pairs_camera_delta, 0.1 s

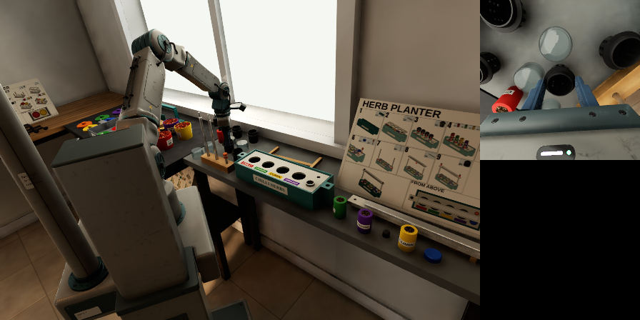R -53 -86 1298, 14 85 50, 0 51 -86, 50. Base. Camera 624, -14 -86 -50

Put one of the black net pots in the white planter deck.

position x=+0 y=+0 z=+0 rotation rx=+0.1 ry=+0.0 rz=-0.1 grip=-16 | base forward=+0 left=+0 turn_left=+0.0
